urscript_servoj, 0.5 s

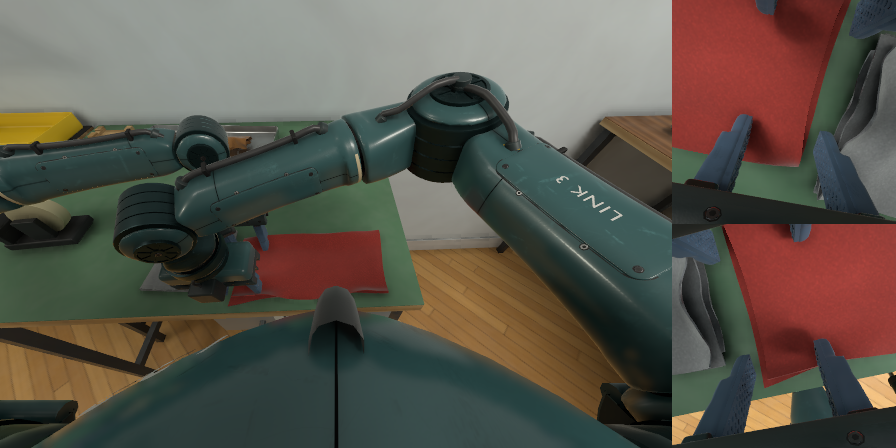R joints 95 -18 -99 92 87 -85 107, 289 165 844, 15 -4 -99, 5 -100 5, 47. L joints 85 49 -89 118 89 -88 -108, 379 170 842, -7 -3 -100, -6 100 -3, 50. Torso joints 304. Base. Head 0 50. Camera 106 0 1228, 64 0 -77, 0 -100 0
servoj([1.6588, -0.3200, -1.7214, 1.6053, 1.5186, -1.4772, 1.8737]) # right
rq_move(145) # right
servoj([1.4753, 0.8571, -1.5607, 2.0627, 1.5616, -1.5381, -1.8788]) # left
rq_move(140) # left
set_torso([0.304])
set_base([0.000, 0.000, 0.0000])
set_head([0.0009, 0.8719])

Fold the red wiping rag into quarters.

servoj([1.6474, -0.3164, -1.7353, 1.6011, 1.5070, -1.4656, 1.8597]) # right
servoj([1.4685, 0.8543, -1.5770, 2.0531, 1.5315, -1.5087, -1.8854]) # left
set_torso([0.307])
set_head([0.0029, 0.8717])
